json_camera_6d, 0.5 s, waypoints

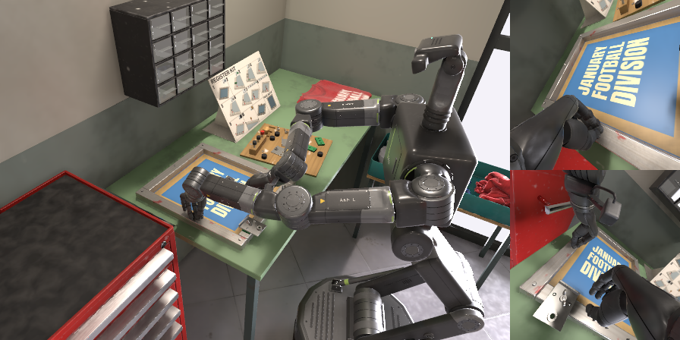R 2 114 1292, -6 79 61, -85 -36 39, 16, tips 15 31 124, 21 62 125, 4 63 125, -13 63 121, -28 65 110. L -188 156 1307, -1 88 48, 33 46 -83, 0, tips 12 -43 123, 21 -45 123, 5 -48 124, -12 -51 122, -28 -88 110. Base. Camera 975, 5 -79 -61
{"right": {"position": [0.002, 0.114, 1.292], "rotation": [-0.525, 0.497, -0.691, -0.849, -0.359, 0.387], "gripper": 0.016, "thumb": [0.015, 0.031, 0.124], "index": [0.021, 0.062, 0.125], "middle": [0.004, 0.063, 0.125], "ring": [-0.013, 0.063, 0.121], "little": [-0.028, 0.065, 0.110]}, "left": {"position": [-0.188, 0.156, 1.307], "rotation": [0.944, -0.154, 0.290, 0.329, 0.457, -0.826], "gripper": 0.000, "thumb": [0.012, -0.043, 0.123], "index": [0.021, -0.045, 0.123], "middle": [0.005, -0.048, 0.124], "ring": [-0.012, -0.051, 0.122], "little": [-0.028, -0.088, 0.110]}, "base": [0.000, 0.000, 0.000]}

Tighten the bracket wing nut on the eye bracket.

{"right": {"position": [0.002, 0.113, 1.293], "rotation": [-0.506, 0.509, -0.696, -0.861, -0.345, 0.374], "gripper": 0.016, "thumb": [0.015, 0.032, 0.124], "index": [0.021, 0.062, 0.125], "middle": [0.004, 0.063, 0.125], "ring": [-0.013, 0.062, 0.121], "little": [-0.028, 0.065, 0.110]}, "left": {"position": [-0.185, 0.174, 1.315], "rotation": [0.944, -0.164, 0.285, 0.329, 0.447, -0.832], "gripper": 0.001, "thumb": [0.021, -0.082, 0.098], "index": [0.019, -0.026, 0.112], "middle": [0.005, -0.038, 0.118], "ring": [-0.012, -0.051, 0.122], "little": [-0.027, -0.087, 0.110]}, "base": [0.000, 0.000, 0.000]}
